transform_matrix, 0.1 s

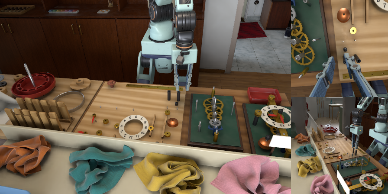R 435 153 117, 1 0 -100, 17 -99 0, 29. Base. Camera 1243 196 681, -77 -20 -61, -21 98 -6
matrix: 0.986 0.169 0.006 0.435 0.169 -0.986 0.003 0.153 0.006 -0.002 -1.000 0.117; gripper: 0.029
base: 0.000 0.000 0.000

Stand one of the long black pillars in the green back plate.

matrix: 0.984 0.177 0.000 0.411 0.177 -0.984 -0.003 0.137 -0.001 0.003 -1.000 0.098
